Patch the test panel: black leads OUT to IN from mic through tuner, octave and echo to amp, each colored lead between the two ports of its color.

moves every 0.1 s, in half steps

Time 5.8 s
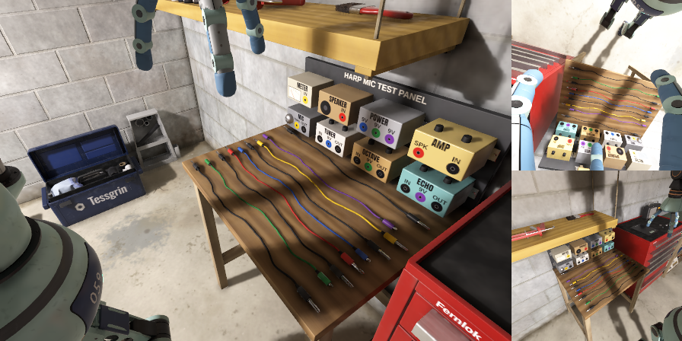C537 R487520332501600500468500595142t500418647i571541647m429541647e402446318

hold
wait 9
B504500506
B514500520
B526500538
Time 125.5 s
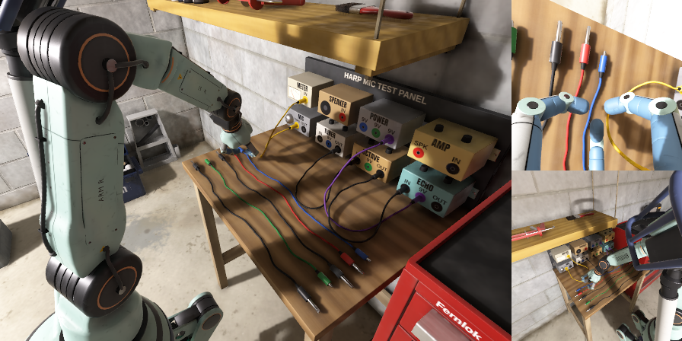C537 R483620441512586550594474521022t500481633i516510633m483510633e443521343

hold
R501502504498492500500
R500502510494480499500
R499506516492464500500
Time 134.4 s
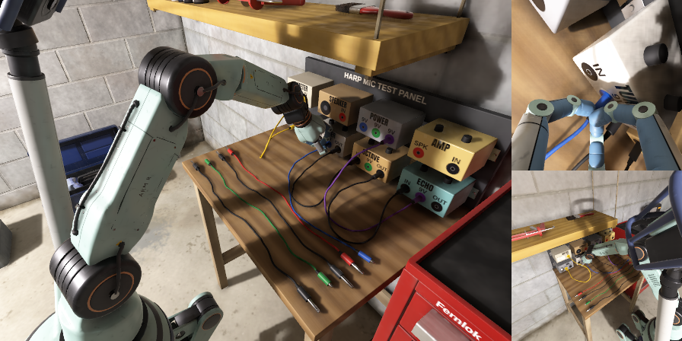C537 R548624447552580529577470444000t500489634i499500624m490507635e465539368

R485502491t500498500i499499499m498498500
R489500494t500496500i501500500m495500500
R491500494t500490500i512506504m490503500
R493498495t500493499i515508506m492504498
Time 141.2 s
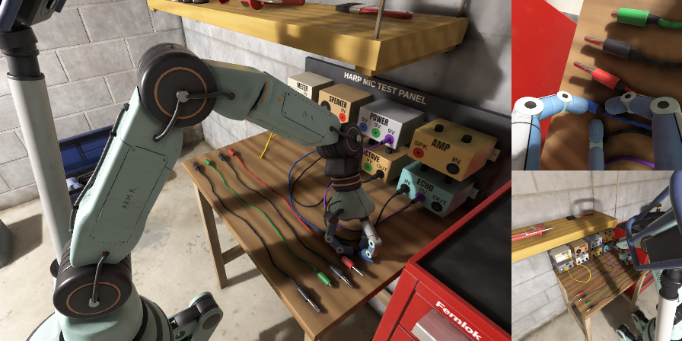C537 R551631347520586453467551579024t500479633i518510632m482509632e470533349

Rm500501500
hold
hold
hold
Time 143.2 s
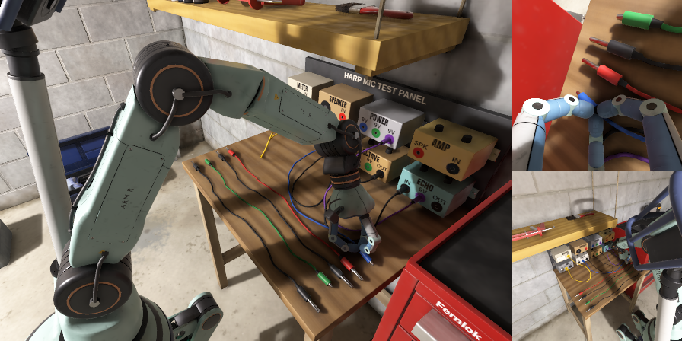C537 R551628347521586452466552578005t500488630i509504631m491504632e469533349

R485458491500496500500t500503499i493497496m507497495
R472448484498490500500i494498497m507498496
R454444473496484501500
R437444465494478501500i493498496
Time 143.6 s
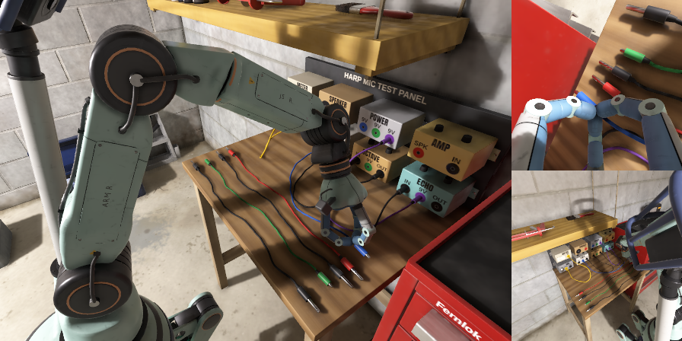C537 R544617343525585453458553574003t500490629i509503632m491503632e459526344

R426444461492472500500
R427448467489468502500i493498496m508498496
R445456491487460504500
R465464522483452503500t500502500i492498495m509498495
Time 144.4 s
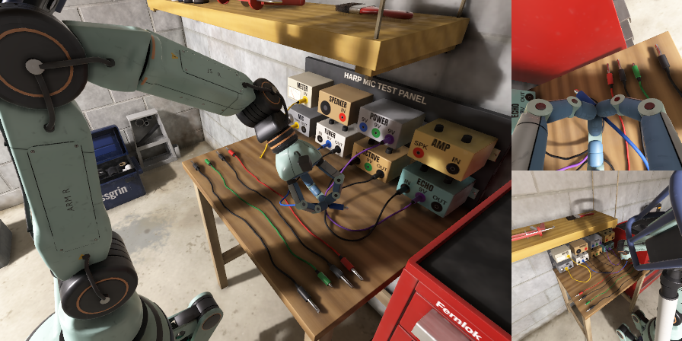C537 R533601358556573461423563508002t500491630i509503632m491502633e435517333

R528484609467436502500
R528484607465438499500t500503499i489496493m511496493
R528486609462440499500
R526486609458442498500
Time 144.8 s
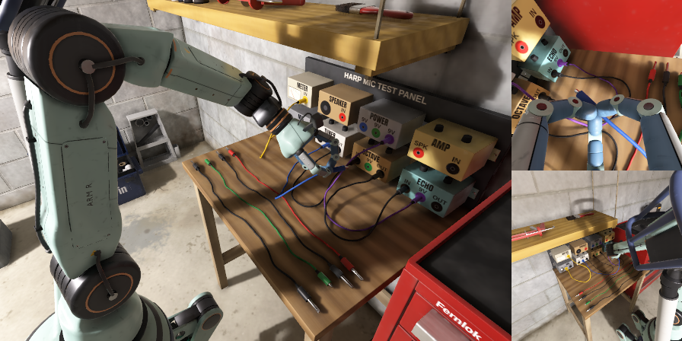C537 R539597382572563471431558455001t500491630i508502633m491502633e442520339

R528486607456444496500
R528486605456446496500
R530488598458454494500
R534494586464464495500
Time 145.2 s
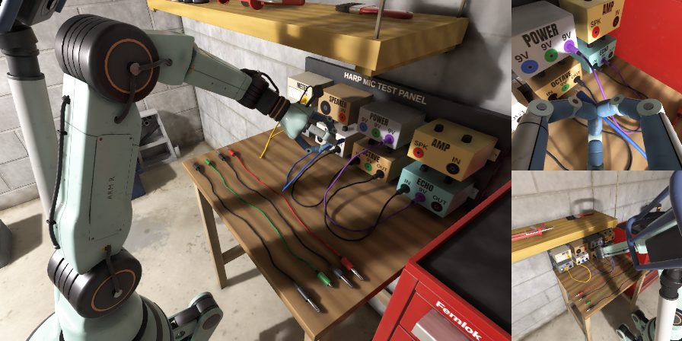C537 R545594404583552480456538419001t500491630i508502633m491502633e449524350

R540500569474476495500
R545504553484484497500
R544508537
R538510526
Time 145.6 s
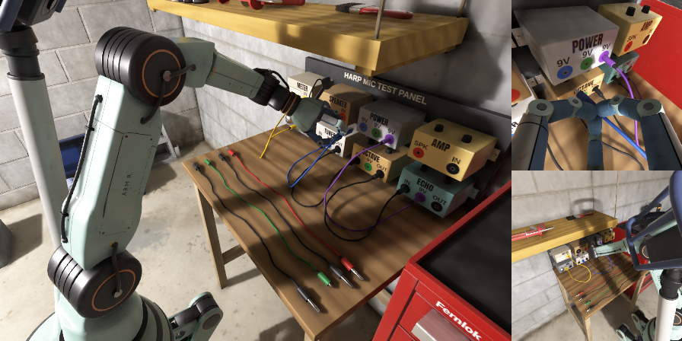C537 R554595415585550483465530411001t500491630i508502633m491502633e455529359

R525508517i490497493
R517504509t500501500i492498495m509498494
R509502504
hold
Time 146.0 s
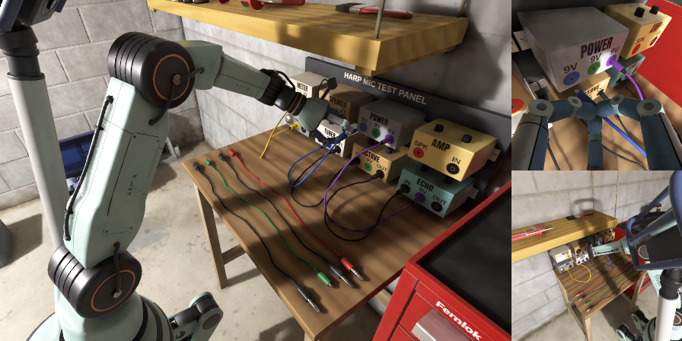C537 R557596417585549483465530411001t500491630i508502633m491502633e458532362

hold
hold
R502500500501504496500
R506500503503508494500
R509500506505512493500
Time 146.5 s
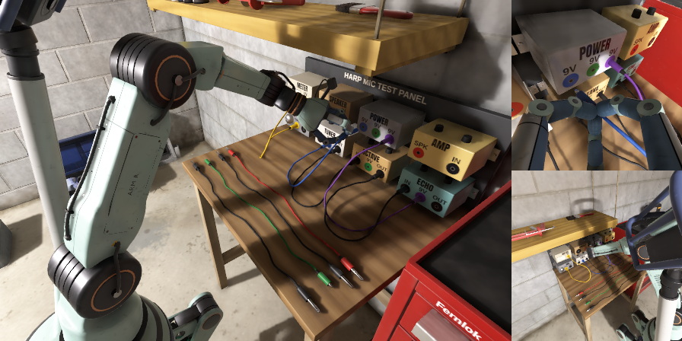C537 R558596418586548481463532413001t500491630i508502633m491502633e458533363

R511502506505514493500
R513500509503508494500
R512500511
R513500509
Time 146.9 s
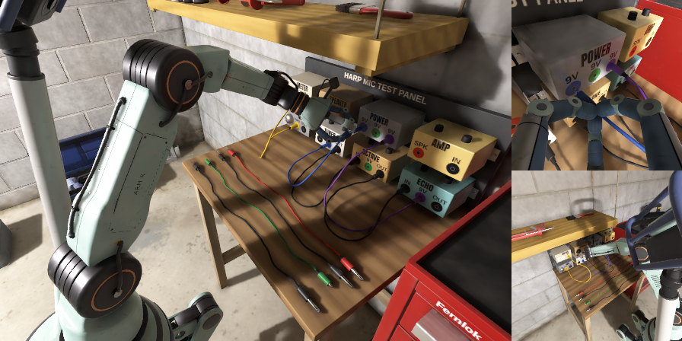C537 R561596419586545477459536416001t500491630i508502633m491502633e461536367

R513502509
R517500509
R518500512t500502499i491496493m510496493
R520500514500500500500t500502499i490495493m511495493
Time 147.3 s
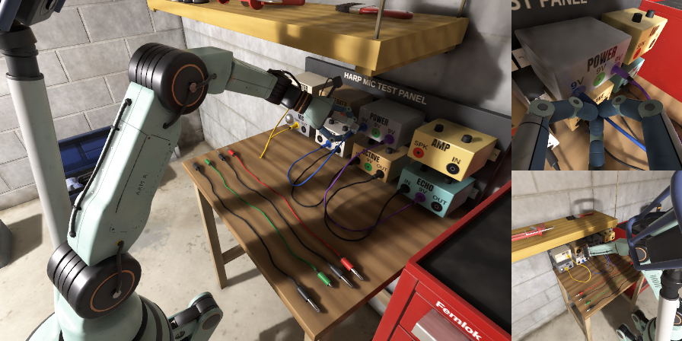C537 R563596421586545477459536416002t500493629i509505634m492505634e462538369

R522500514t500502499i488493491m512493491
R522500512
R518502510i487493491m512492491
hold
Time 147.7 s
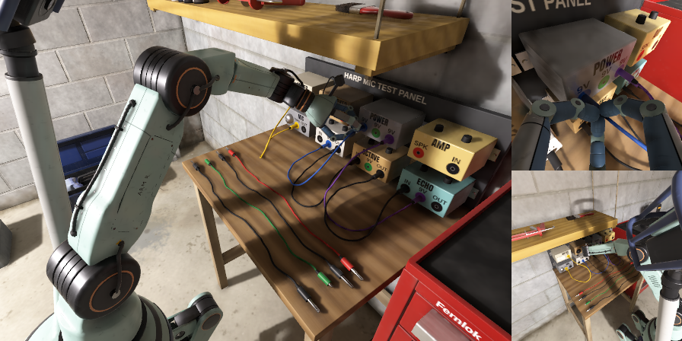C537 R564595422586545476458535416003t500495628i510507634m491507634e463539370

R519502508
hold
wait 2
R504504503
hold
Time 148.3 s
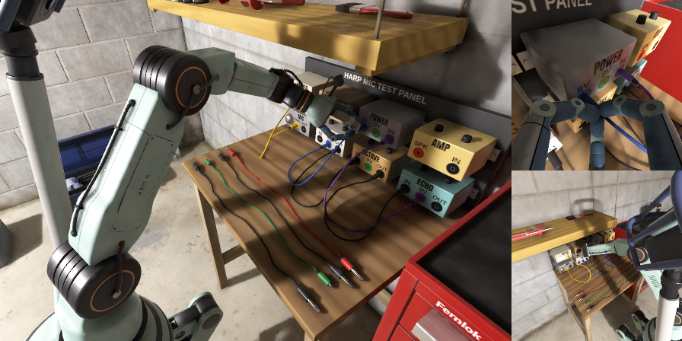C537 R564596422586545477459536416002t500494629i509505634m491506634e463539370

hold
hold
hold
R513502505
R517504507
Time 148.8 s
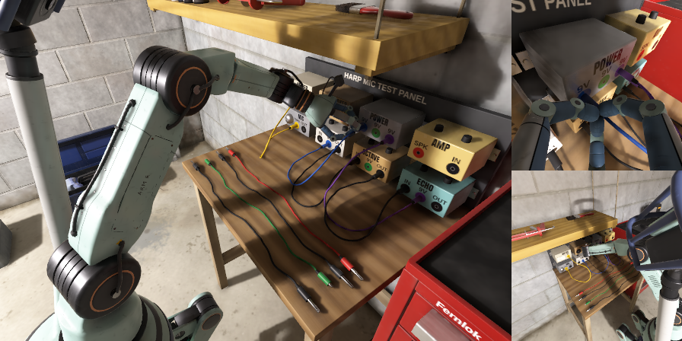C537 R564595422586545477459535416002t500494629i509506634m491506634e463539370

R520504510
R524506511
R524506511
R525506509500500502500
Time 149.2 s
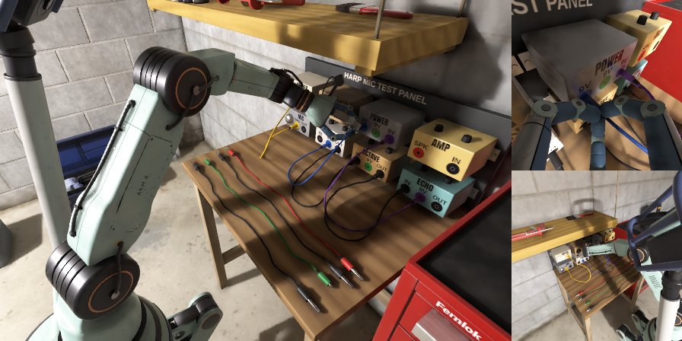C537 R564595422586545477459536416003t500496628i510507633m491508634e463540370

hold
hold
R512506500
R501506494i488491492
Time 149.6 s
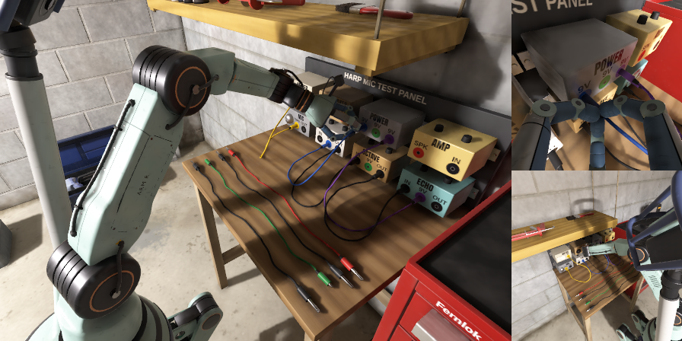C537 R564596422586545477459536416002t500495629i510505633m491506633e463539370

R496506491t500496501i492495494m508494494
R493504493t500491503i501501498m499501498
R493502493t500489503i506506499m493506499
R491502494t500489504i508507500m492507500
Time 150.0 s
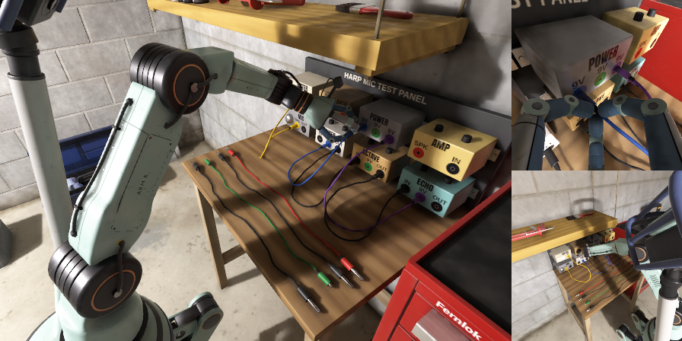C537 R563596420586545477459535416011t500485631i512506632m488506632e462538368

R492500498t500491503i507506501
R494496501t500492502i506504501m494503501
R486492499t500495500i504503500m495503500
R476490499i504502500m495503500
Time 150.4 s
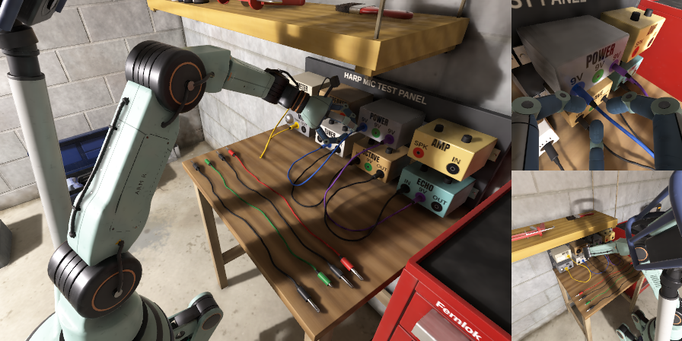C537 R560595420586546477459535416028t500476633i519511633m481511633e461536368

R466486495t500489502i513507505m487508505
R457484490t500485510i520511514m480512514
R449482482t500481513m483510513
R444482475502502500500
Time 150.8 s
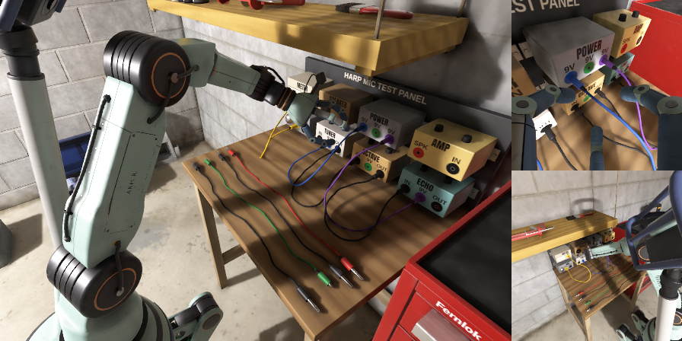C537 R550592417586545477459536416069t500459644i538522645m462522645e456532363

R446490461508508502500
R449498449518514503500
R457512437529524506500
R466524424541534508500t500485500i495497495m505497495
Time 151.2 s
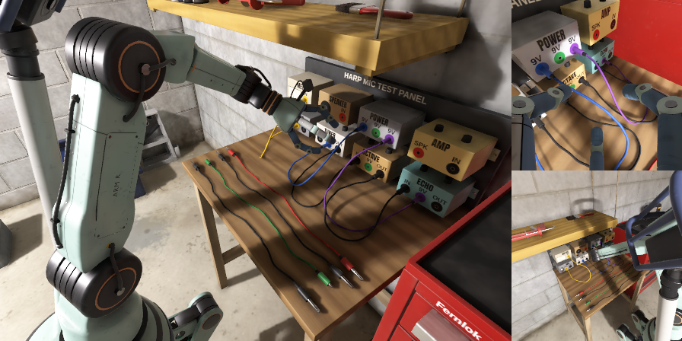C537 R539593405582552475447548430074t500455646i539522646m461523646e450525353

R471534417549544510500t500497500i490494488m510494488
R474540411553554510500t500509494i489494487m511494487
R475542410551558508500t500512497i490495491m510494491
R475544408548562507500t500510494i491495496m509495496
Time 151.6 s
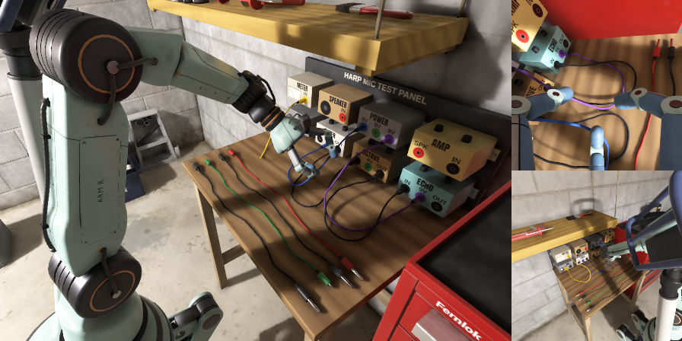C537 R533602385566568469425563479052t500459643i526515633m474515633e445521344

R475544408544566506500t500510492i491495499m509495499
R477544408540568504500t500513490i495497499m505497499
R477544408536570503500i495497500m505497500
R475544410532570502500t500507497i496498500m504498500
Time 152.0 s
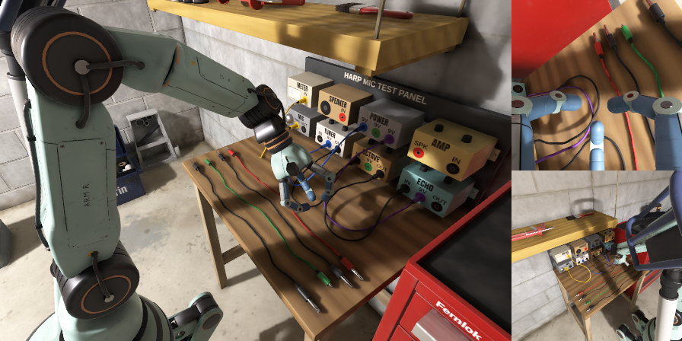C537 R528613365546580462428559537032t500472633i519511633m481511633e442519339

R479538419524564501500t500505499i497498500
R483532431518556500500t500505500
R487524453512542500500t500507500
R492516470506526501500t500504498i497498498m502498498
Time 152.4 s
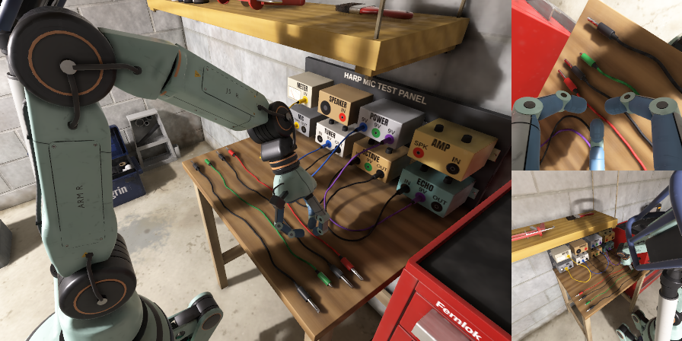C537 R524619351531586459448552568024t500479633i517510633m484510633e442519338

R495508485502512500500t500503500i499500500m500499500
Rt500501499i497498499m503498499
Rt500499501i501500501m500500501
Rt500501500m499501500
R502500498i500500501m500501500
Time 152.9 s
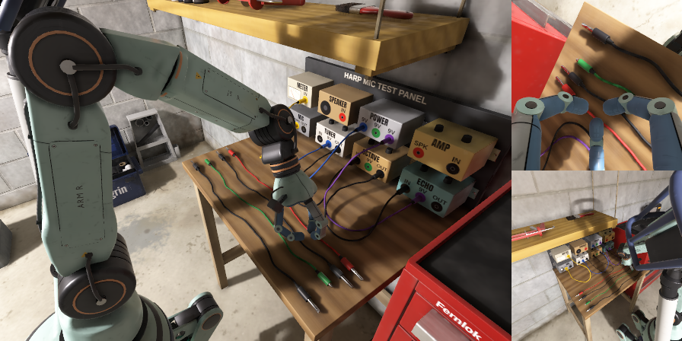C537 R523620350530586458450551570021t500480632i515509632m485509632e442519338

R504504489500492500500t500502499i497498499m503498499
R505508476500482502500t500503500i499499500m501499500
R508512459502470500500t500503499i497498498m503498499
R511518443502462500500t500499500i500501500m499500500
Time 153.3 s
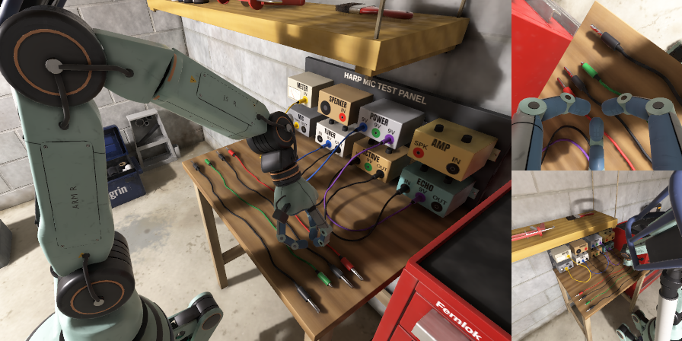C537 R525621345535586463441551563016t500483632i514508632m486508632e439518336

R511522443500464500500t500500501m500500501
R511526455498472498500t500500501i501501501m499501501
R507528473498484498500
R503526486
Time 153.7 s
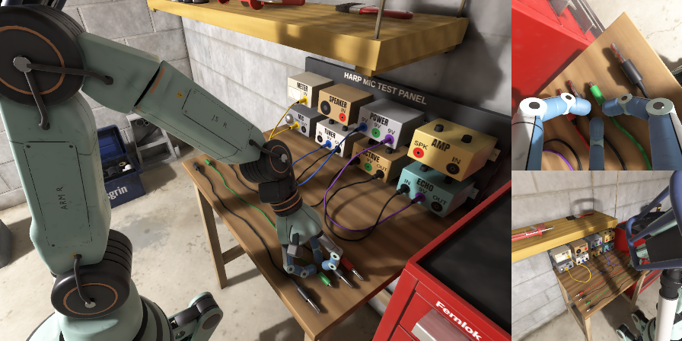C537 R527627335542586470429551549017t500483633i514508632m486508632e437518336

R501520494500504500500
R500516498500510500500
R500512500500512500500
R498508502500512500500
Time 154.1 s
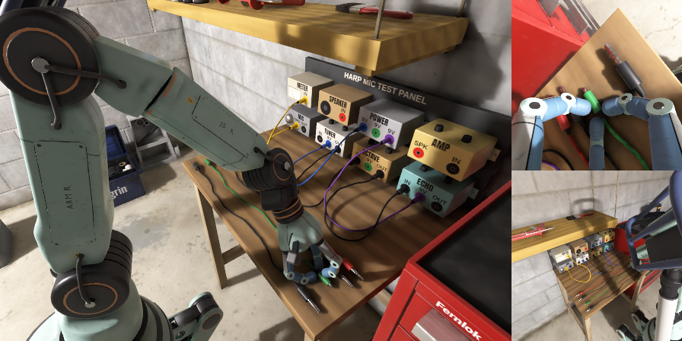C537 R527631334540586468432551553017t500483633i514508632m486508633e440519337

R498502502500508500500
hold
hold
R500504500
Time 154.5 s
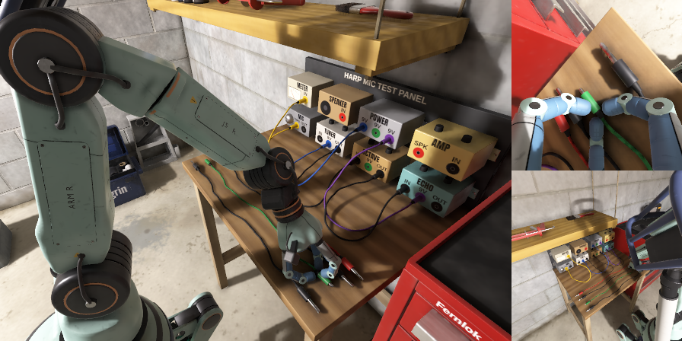C537 R527631334539586467434551555017t500483633i514508632m486508632e441519337

R500506500
hold
Rm500502501
hold
hold
Rt500501500i500502501
Rm499503502
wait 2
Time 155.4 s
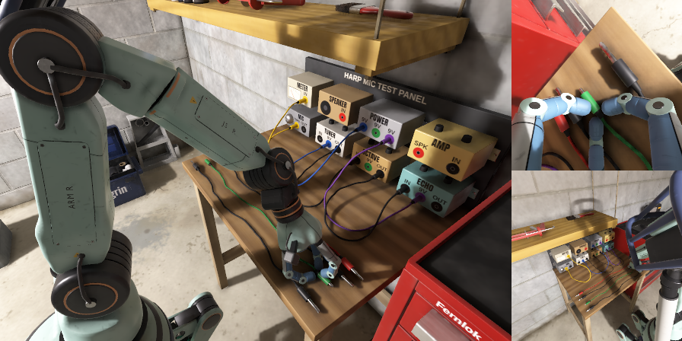C537 R527631335539586467434551555016t500483632i514508632m486507632e441519337

Rm499503502
hold
Ri500502501m499504502
hold
hold
Ri500503501
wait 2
R502504500i496499501m504500501
Rm504499500
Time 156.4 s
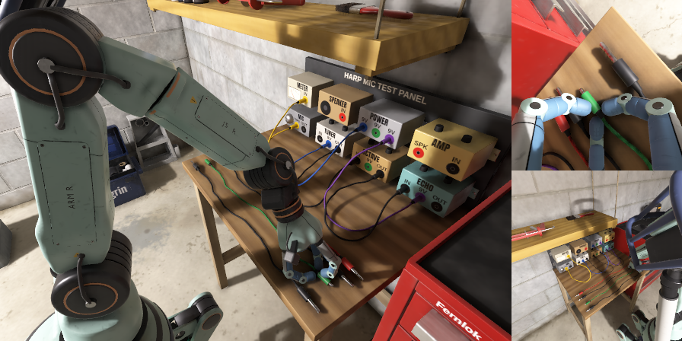C537 R527631335539586467434551555014t500484632i513507633m487507633e441519337

R500504498i496498500m504498500
Ri495497500m504498500
Rm502499500
Ri500499500m501500500
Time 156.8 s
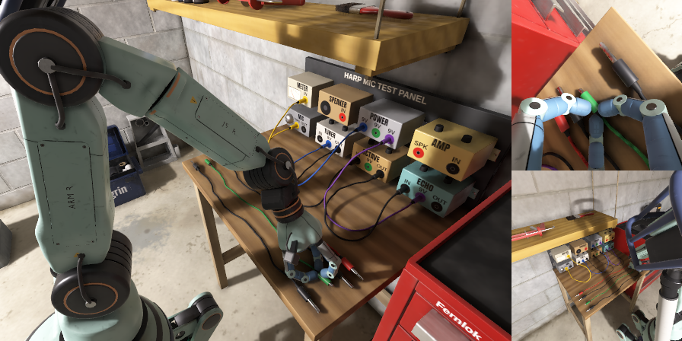C537 R527631335539586467434551555010t500484632i510505634m489505633e441519337

Rt500503499i496498497m504498497
Rt500505498i494497495m507497496
Ri493496495m507497496
R500500500t500503499i495497496m505498497
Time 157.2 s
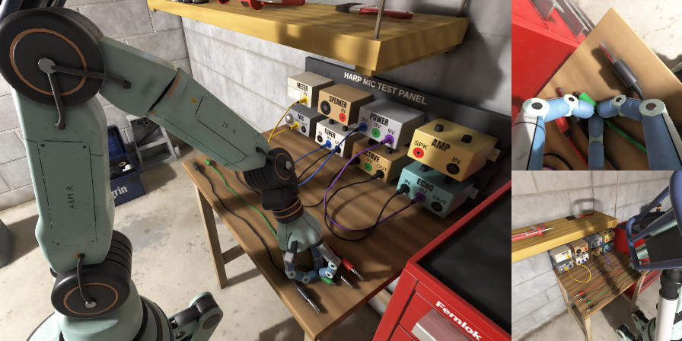C537 R527631334539586467434551555006t500487630i509504632m490504633e441519337

R500494500i495498497m505498497
R502482500t500501500i494498496m506498496
R502470502500498500500t500502500i493497496m507497496
R498456512498490502500i492497495m508497495
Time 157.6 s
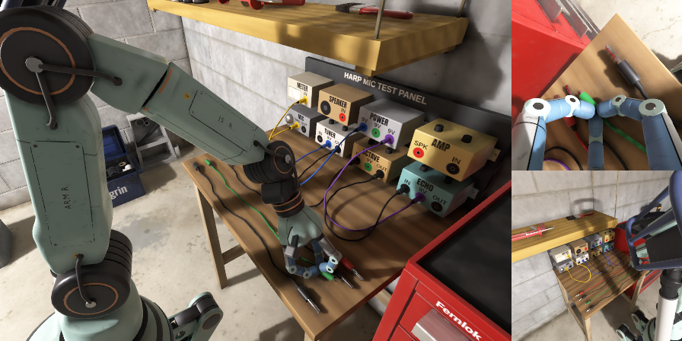C537 R527626335540586467433551554005t500489630i509504633m490504633e438518336

R495444524496478501500i493497495m507497495
R495434538492462500500t500502500i492497495m508497495
R494428552490448500500
R491426566486438499500
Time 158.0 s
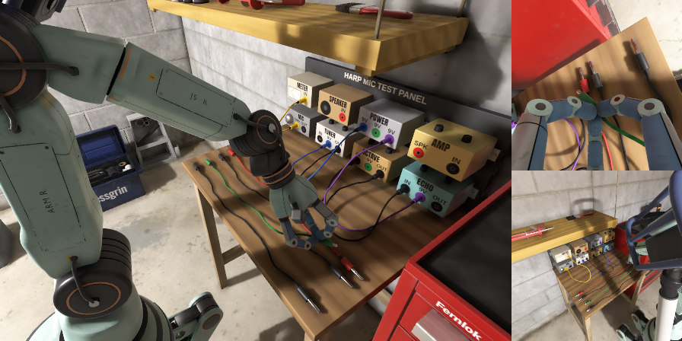C537 R526611345549584476420554526002t500491629i509503633m491503633e427516332

R490426573480432498500t500502500i490497494m509497494
R489428575476432495500i489496493m510497493
R491434578477434491500t500503499m511496492
R495450580479442492500
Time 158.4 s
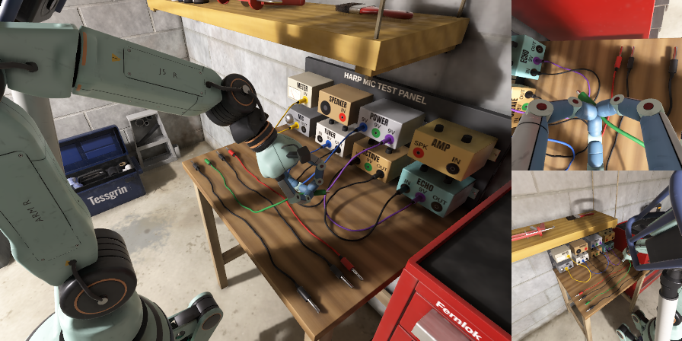C537 R524596362562578489422558475002t500492629i508502633m491503633e419516323

R501470588479452492500i489496492
R506494597483462493500
R509514602487470493500
R512530604489474496500
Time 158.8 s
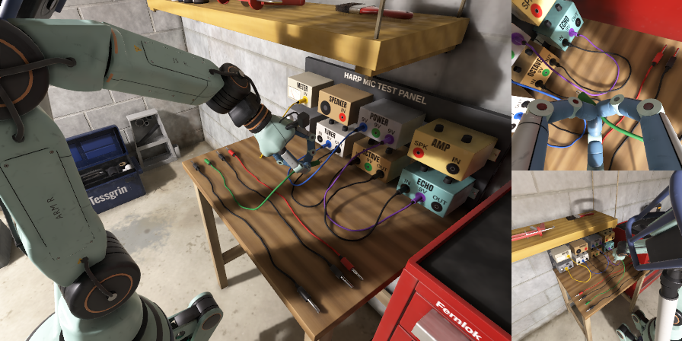C537 R525596384567574497436556448002t500492629i509502633m491503633e428516324

R514538605491476496500
R515544601491478496500
R516548597491478496500
R521552590491480496500
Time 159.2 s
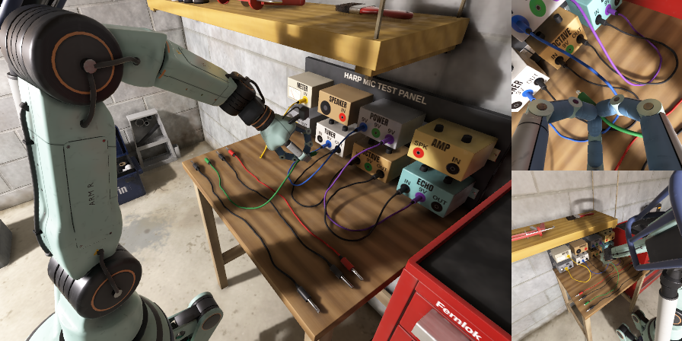C537 R529605406570572502447553434002t500492629i509502633m491503633e441519339

R527554581493482497500
R536550564494486497500
R545542550496490497500
R557532533498494498500
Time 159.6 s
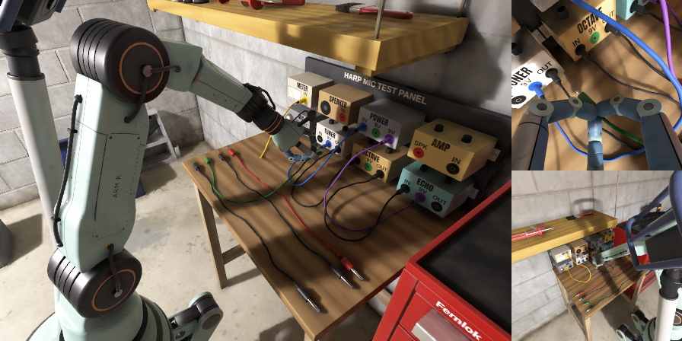C537 R537615420571571505455550426002t500492629i509502633m491503633e451526353

R562524518
R563518502
R559512489
R556510476t500501500i490497494m510497494
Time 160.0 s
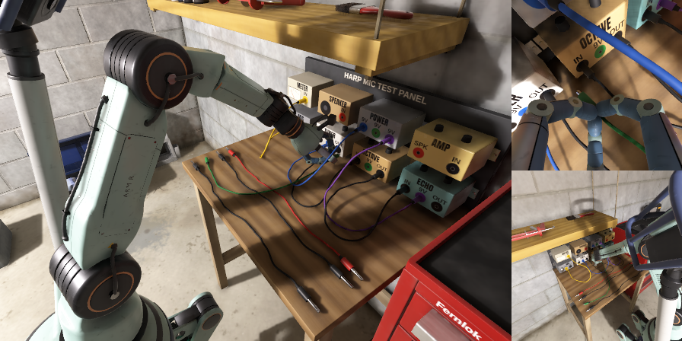C537 R551619420571570505455551426002t500492629i509502633m491502633e458530359

R549510467i491497495m509498495
R544512464
R537516464t500501500i491497494
R530518469
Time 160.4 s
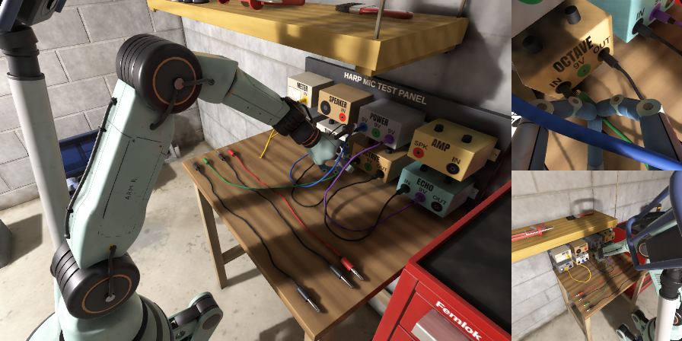C537 R560622412571570506455551426002t500492630i508502634m491502633e462532358

R523516476
R516512481m510497494
R511508488i490497494
R505504495t500502499i490497493
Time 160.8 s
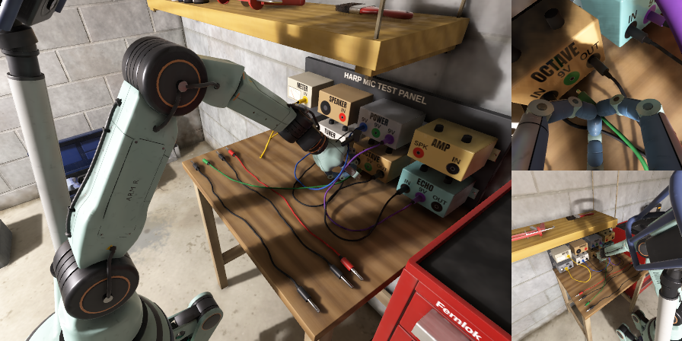C537 R563624409571570505455551426002t500491630i508502634m491502634e464533357

R500502498
Rt500502500i491497494
hold
R502500500
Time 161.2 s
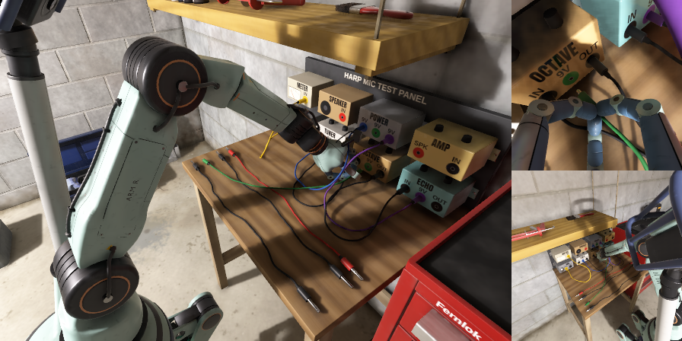C537 R563624409571570505455551426002t500492630i508502634m491502634e464533357

R506500503500504500500
R509498506500510498500
R513498509500512498500
R514498511500512498500t500502499i490497493
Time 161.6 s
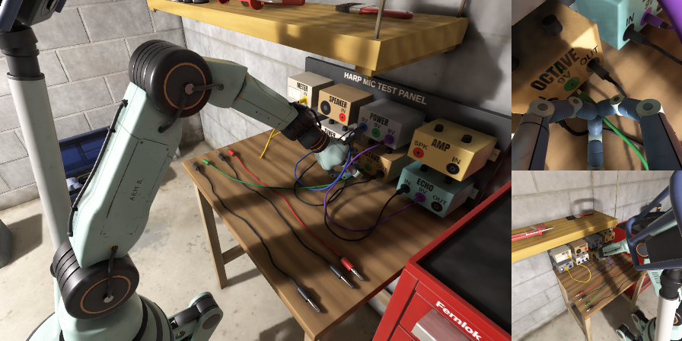C537 R565624410572570501451551430001t500492630i509503634m491503634e465535359

R516500511i489496493m511496493
R514500511t500503498i488495492m512496492
R513498509t500504498i487495491m513495491
R514498511
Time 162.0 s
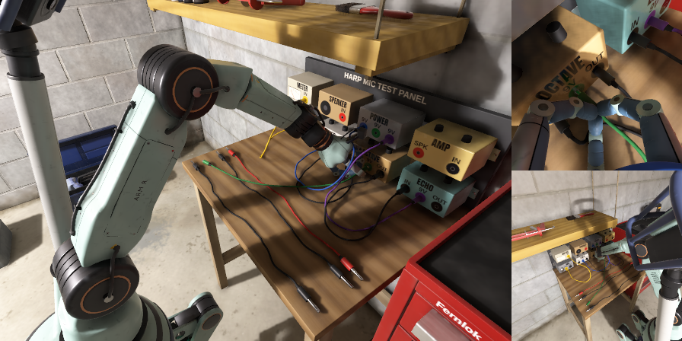C537 R568624411572569499450552431001t500493630i508503634m491504634e467537361

R516498511
R518500514
R521498516i487493490
R523498517
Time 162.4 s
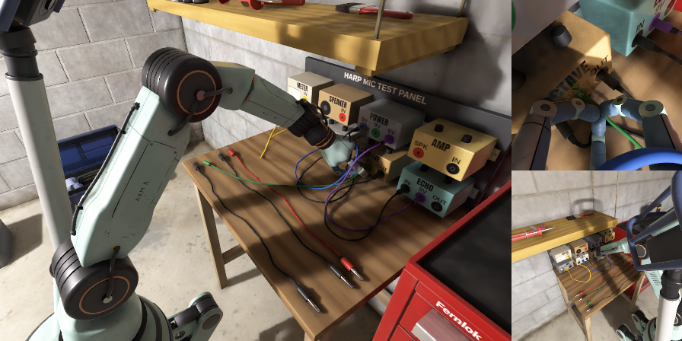C537 R570624413572569499449551431003t500496629i509507635m491509635e469538362

R523500517
R521500516
R519500516
hold
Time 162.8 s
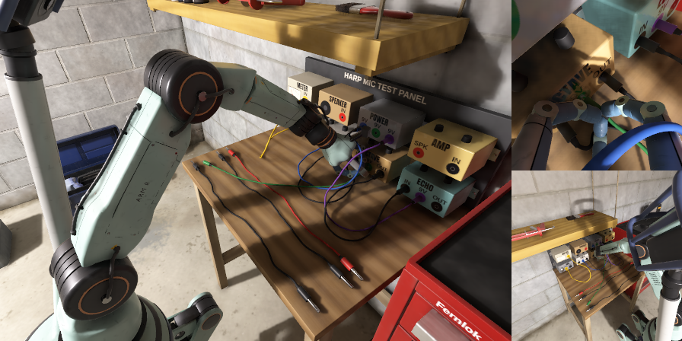C537 R571624413572569499450552431004t500497628i510509636m491511635e469539363

hold
R523500517
R525500519
Rm513486489
hold
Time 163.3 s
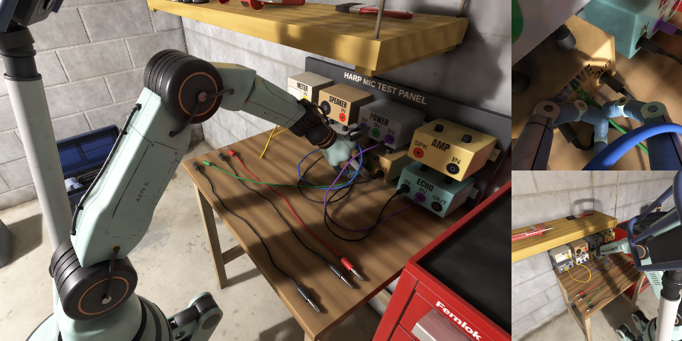C537 R571624413573569500450552431004t500499627i510511636m491512635e469539363

hold
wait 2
R506506503
hold
hold
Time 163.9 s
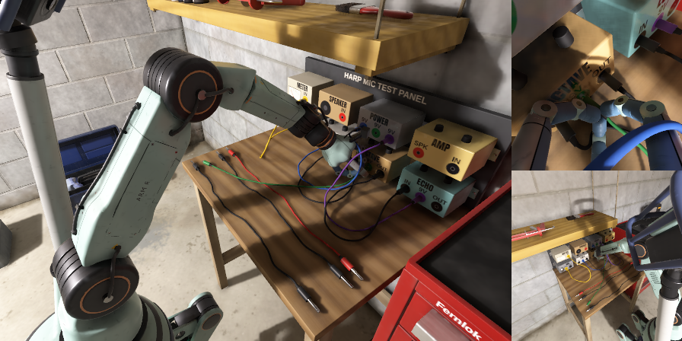C537 R570624413572569500450552431003t500496628i510508635m491509635e469539363

R509502508500500500500
hold
R507500507
R501498506
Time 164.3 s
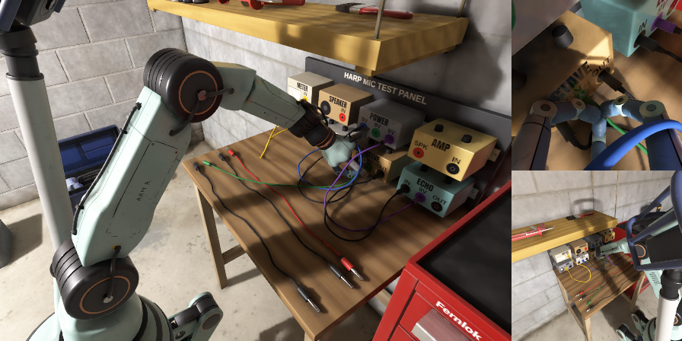C537 R570624413572569499450552431003t500496628i510508635m491509635e469539363

R495498503t500500501m513489490
R494498501502500500500t500496503i492494493m507493493
R492498498t500489504i501501496m498500496
R491498496t500487504i506504497m493504497
